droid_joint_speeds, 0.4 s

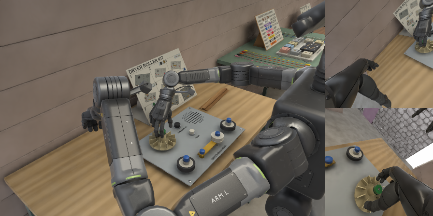R joints 78 11 -83 59 110 -69 -66, 509 38 97, 1 0 -100, -27 96 0, 66, tips 27 -3 123, 24 78 125, 6 78 125, -10 40 66, -21 39 59. L joints 59 73 -28 109 81 -87 15, 436 376 306, 0 0 -100, -97 25 0, 96, tips 15 12 123, 21 -106 124, 4 -106 125, -13 -107 122, -28 -104 102. Torso joints 358. Base. Camera -81 734 774, 55 -65 -52, -76 -65 -1

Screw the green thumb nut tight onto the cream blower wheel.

[0.00, -0.01, 0.00, -0.03, -0.01, -0.02, -0.03, 0.49, -0.039, 0.050, 0.006, 0.000, -0.008, 0.000, 0.000, -0.008, 0.000, 0.000, 0.000, 0.000, 0.000, 0.000, 0.000, -0.01, 0.01, 0.00, -0.01, 0.01, 0.01, -0.02, 0.00, 0.000, 0.000, 0.000, 0.000, 0.000, 0.000, 0.000, 0.000, 0.000, 0.000, 0.000, 0.000, 0.000, 0.000, 0.000, 0.000, 0.000, 0.000, 0.005]
